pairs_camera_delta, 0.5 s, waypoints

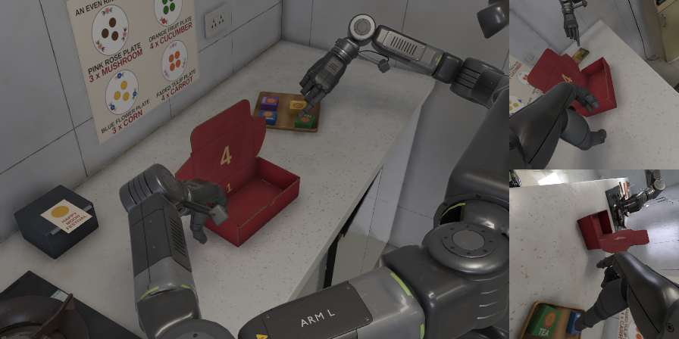R 145 -175 1289, -47 55 69, -42 55 -72, 72, tips 15 -12 123, 15 106 124, 6 44 74, -9 40 66, -22 39 59. L -84 108 925, 6 70 71, -42 66 -62, 40, tips 15 -19 124, 24 -74 125, 6 -74 125, -10 -40 66, -21 -39 60. Base. Camera 777, 0 -79 -62

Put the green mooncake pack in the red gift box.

R: position x=+4 y=-9 z=+52 rotation rx=+2.3 ry=-5.3 rz=+1.0 grip=-23 thumb thumb_x=+0 thumb_y=+14 thumb_z=+2 index index_x=+0 index_y=-14 index_z=+3 middle middle_x=+0 middle_y=+0 middle_z=+1 ring ring_x=+0 ring_y=+0 ring_z=+0 little little_x=+0 little_y=+0 little_z=+0 | L: position x=+0 y=+0 z=+0 rotation rx=+0.0 ry=+0.1 rz=-0.1 grip=+1 thumb thumb_x=+0 thumb_y=+0 thumb_z=+0 index index_x=+0 index_y=-1 index_z=+0 middle middle_x=+0 middle_y=-1 middle_z=+0 ring ring_x=+0 ring_y=+0 ring_z=+0 little little_x=+0 little_y=+0 little_z=+0 | base forward=+0 left=+0 turn_left=+0.0
